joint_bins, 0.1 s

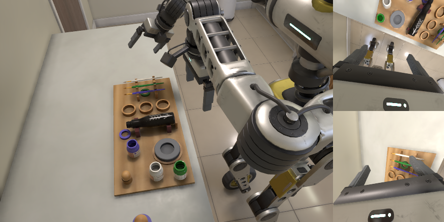R joints 26 96 -46 128 41 -58 -43, 406 -431 213, 57 -27 -78, -82 -21 -53, 110. L joints 94 9 -81 104 -84 98 -85, 340 -35 308, 0 0 -100, 0 -100 0, 110. Torso joints 457. Base. Camera 535 413 763, -16 -66 -74, -96 29 -5

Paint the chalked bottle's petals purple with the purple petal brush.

132 123 117 127 109 134 105 255 128 128 128 128 128 128 128 255 128 128 128 128
